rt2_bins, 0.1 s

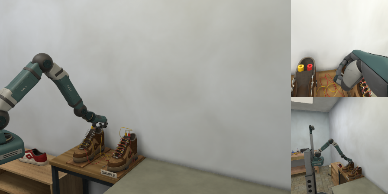R 684 -9 205, 31 30 -90, 87 -47 14, 0, tips 19 38 106, 19 52 108, 7 45 65. Camera -510 -1370 876, 74 62 -25, 64 -77 0

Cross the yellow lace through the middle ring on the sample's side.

0 122 126 110 113 141 144 255 128 128 128 128 128 128 128 128 128
